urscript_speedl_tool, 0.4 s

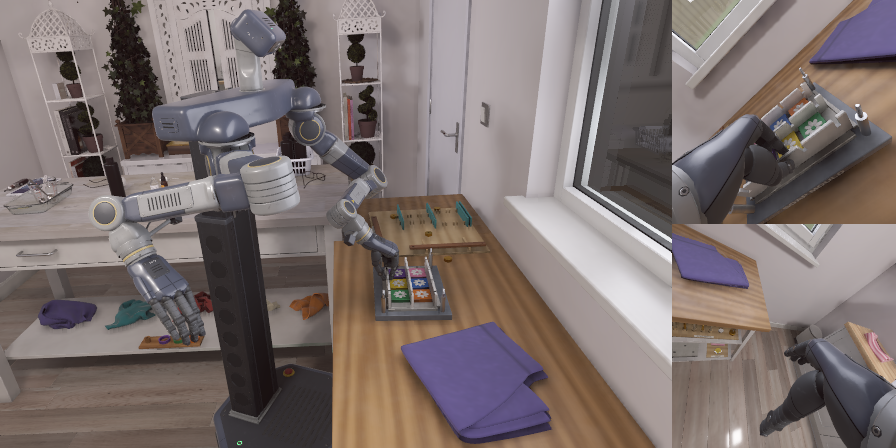R -328 501 726, 0 100 0, 79 0 -61, 96, tips 15 -12 123, 21 106 124, 4 106 125, -13 107 122, -28 104 102. L 117 690 1185, 9 100 -1, -99 9 12, 0, tips 16 -37 124, 16 -54 126, 6 -44 66, -10 -42 59, -22 -41 54. Base. Camera 755, -2 40 92, 100 5 0

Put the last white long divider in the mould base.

speedl(in_tool([0.000, 0.000, 0.000, 0.00, 0.00, 0.00]), a=5) # right
rq_move(0) # right
set_thumb([0.000, 0.000, 0.000]) # right
set_index([0.000, 0.000, 0.000]) # right
set_middle([0.000, 0.000, 0.000]) # right
set_ring([0.000, 0.000, 0.000]) # right
set_little([0.000, 0.000, 0.000]) # right
speedl(in_tool([0.000, 0.001, 0.012, 0.00, 0.00, 0.00]), a=5) # left
rq_move(255) # left
set_thumb([-0.002, 0.002, 0.002]) # left
set_index([0.000, 0.000, 0.000]) # left
set_middle([0.000, 0.000, 0.000]) # left
set_ring([0.000, 0.000, 0.000]) # left
set_little([0.000, 0.000, 0.000]) # left
set_base([0.000, 0.000, 0.000])
